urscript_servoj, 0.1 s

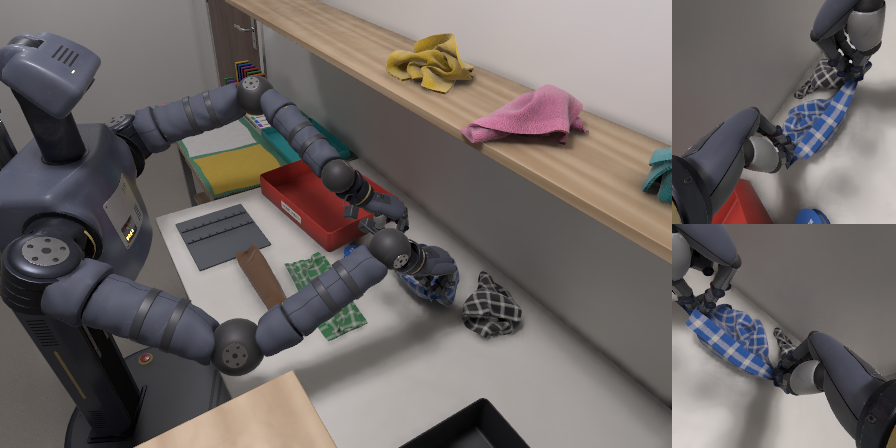R joints 64 14 -33 62 43 -68 -5, 753 -122 906, 16 7 -98, 87 46 18, 0, tips 13 42 124, 21 49 125, 3 50 125, -12 47 122, -27 49 110. L joints 106 13 -118 77 63 -52 78, 704 34 903, 18 2 -98, -98 5 -17, 0, tips 13 -38 125, 23 -49 125, 6 -50 125, -10 -43 56, -22 -42 51. Torso joints 587. Base. Camera 488 -759 1588, 7 78 -62, 100 -8 1
servoj([1.1202, 0.2486, -0.5703, 1.0907, 0.7457, -1.1891, -0.0930]) # right
rq_move(255) # right
set_thumb([0.013, 0.042, 0.124]) # right
set_index([0.021, 0.049, 0.125]) # right
set_middle([0.003, 0.050, 0.125]) # right
set_ring([-0.012, 0.047, 0.122]) # right
set_little([-0.027, 0.049, 0.110]) # right
servoj([1.8547, 0.2345, -2.0588, 1.3362, 1.0937, -0.9004, 1.3545]) # left
rq_move(255) # left
set_thumb([0.013, -0.038, 0.125]) # left
set_index([0.023, -0.049, 0.125]) # left
set_middle([0.006, -0.050, 0.125]) # left
set_ring([-0.010, -0.043, 0.056]) # left
set_little([-0.022, -0.042, 0.051]) # left
set_torso([0.587])
set_base([0.000, 0.000, 0.0000])

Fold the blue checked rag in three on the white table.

servoj([1.1501, 0.2607, -0.5480, 1.0998, 0.7858, -1.1775, -0.1570]) # right
set_thumb([0.019, 0.076, 0.105]) # right
set_index([0.019, 0.029, 0.115]) # right
set_middle([0.005, 0.040, 0.120]) # right
servoj([1.8909, 0.2151, -2.0377, 1.3503, 1.0544, -1.0060, 1.4307]) # left
set_thumb([0.019, -0.075, 0.105]) # left
set_index([0.018, -0.031, 0.117]) # left
set_middle([0.004, -0.033, 0.115]) # left
set_ring([-0.010, -0.042, 0.056]) # left
set_little([-0.021, -0.041, 0.051]) # left
set_torso([0.586])
set_base([0.000, 0.000, -0.0002])
